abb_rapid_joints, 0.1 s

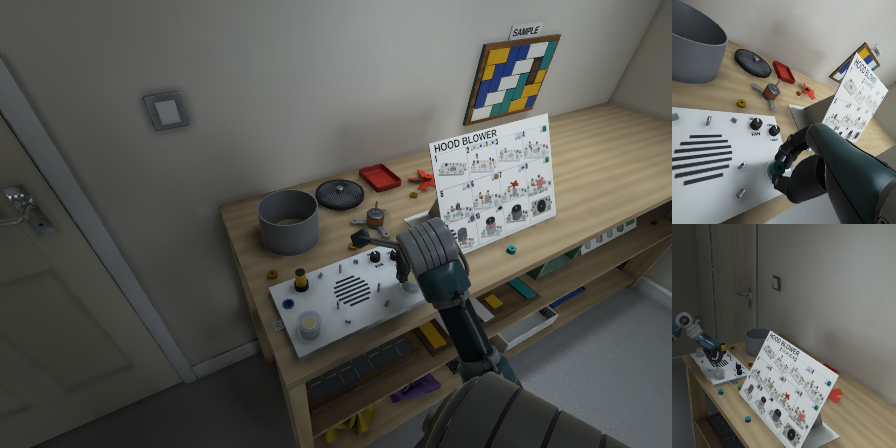R joints -13 26 42 129 11 -98 34, 325 -497 971, 4 -4 -100, 51 -86 6, 13, tips 15 33 124, 24 62 125, 6 59 125, -10 43 56, -22 42 51. Torso joints 762. Base. Head -46 40. Camera 110 -66 1493, 53 -55 -64, -72 -69 0
MoveAbsJ [-13.2,26.4,42.0,129.0,10.8,-97.8,33.9], vmax, fine, tool0;
g_MoveTo 12.8;
Set_thumb [15.4,32.9,124.0];
Set_index [24.0,62.0,125.4];
Set_middle [6.5,59.3,124.8];
Set_ring [-10.1,43.1,55.9];
Set_little [-21.9,41.9,51.1];
Set_torso [761.7];
Set_base [0.0,0.0,0.0];
Set_head [-46.2,39.9];

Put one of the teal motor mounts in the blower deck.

MoveAbsJ [-9.4,25.8,35.8,127.8,4.9,-99.9,38.8], vmax, fine, tool0;
g_MoveTo 0.5;
Set_thumb [17.7,46.1,119.9];
Set_index [22.4,53.1,122.5];
Set_middle [6.3,55.2,123.3];
Set_ring [-10.2,43.4,55.7];
Set_little [-21.6,41.9,51.1];
Set_base [0.1,0.2,0.0];
